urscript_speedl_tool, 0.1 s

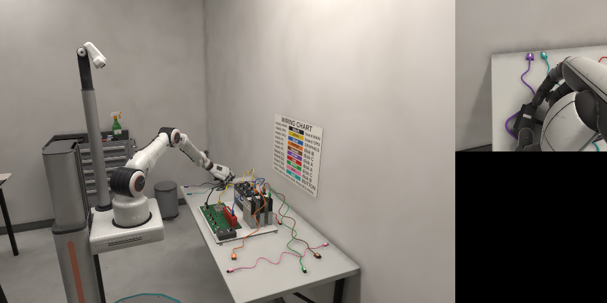R -27 792 1876, 10 86 51, 98 -1 -18, 28, tips 24 32 156, 23 99 157, 9 64 89, -14 60 80, -31 60 72. Base. Camera 814, 0 29 96, 100 1 0

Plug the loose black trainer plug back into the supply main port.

speedl(in_tool([0.020, -0.007, -0.048, 0.00, 0.00, 0.00]), a=5)
rq_move(231)
set_thumb([0.000, 0.000, 0.000])
set_index([0.000, 0.000, 0.000])
set_middle([0.000, 0.000, 0.000])
set_ring([0.000, 0.000, 0.000])
set_little([0.000, 0.000, 0.000])
set_base([0.000, 0.000, 0.00])
